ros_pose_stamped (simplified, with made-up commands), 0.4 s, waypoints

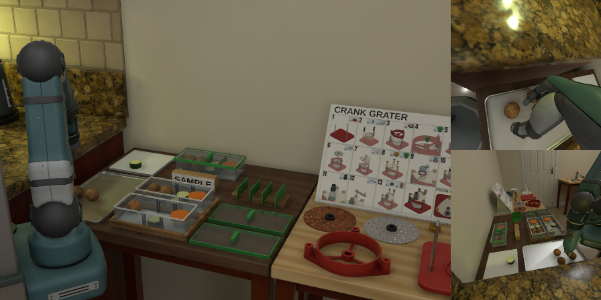R 160 343 71, -8 -46 -89, 19 87 -46, 26, tips 15 19 124, 15 75 125, 7 44 74. Base. Camera -136 -1217 797, 43 82 -38, 89 -46 -1
pose: {position: {x: 0.1599, y: 0.3426, z: 0.0710}, orientation: {x: -0.105, y: -0.966, z: 0.238, w: 0.017}}
gripper: {position: 0.0258}
thumb: {thumb_x: 0.0150, thumb_y: 0.0185, thumb_z: 0.1244}
index: {index_x: 0.0149, index_y: 0.0748, index_z: 0.1252}
middle: {middle_x: 0.0066, middle_y: 0.0439, middle_z: 0.0740}
base: {forward: 0.0000, left: 0.0000, turn_left: 0.000}

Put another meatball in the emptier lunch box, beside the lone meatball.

pose: {position: {x: 0.1579, y: 0.3436, z: 0.0666}, orientation: {x: -0.095, y: -0.967, z: 0.235, w: 0.012}}
gripper: {position: 0.0262}
thumb: {thumb_x: 0.0151, thumb_y: 0.0179, thumb_z: 0.1244}
index: {index_x: 0.0149, index_y: 0.0749, index_z: 0.1252}
middle: {middle_x: 0.0066, middle_y: 0.0440, middle_z: 0.0740}
